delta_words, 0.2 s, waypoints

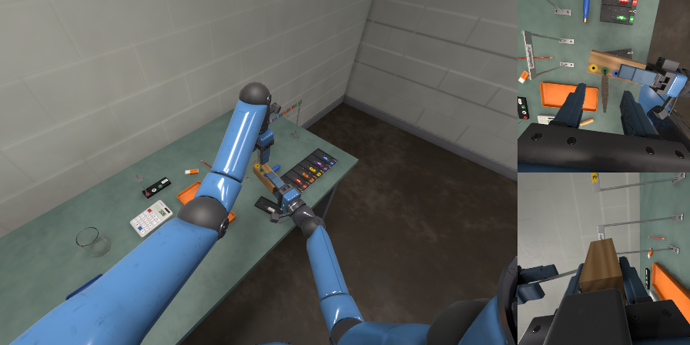R 42 674 547, -58 -7 81, 1 100 9, 46. L -1 552 554, 3 99 11, 64 7 -77, 52. Base. Camera 874, 0 76 65, 100 0 0

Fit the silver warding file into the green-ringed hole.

R left 1 up 1 tipaway 0 close 16 L right 2 down 26 away 2 tipaway 1 tipright 1 close 8 B500500500
